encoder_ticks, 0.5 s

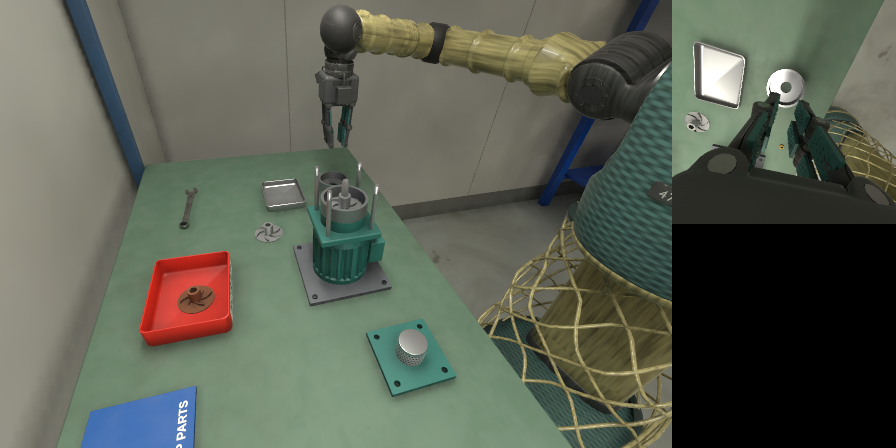R joints 153 93 35 121 -88 -98 -52, 524 -537 911, 0 1 -100, -99 15 0, 22. Torso joints 549. Camera 869 150 1234, -37 -70 -61, -90 43 5
3790,3109,2441,3429,1043,936,1461,22,549

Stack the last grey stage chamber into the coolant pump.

3754,3131,2411,3428,990,978,1447,22,549
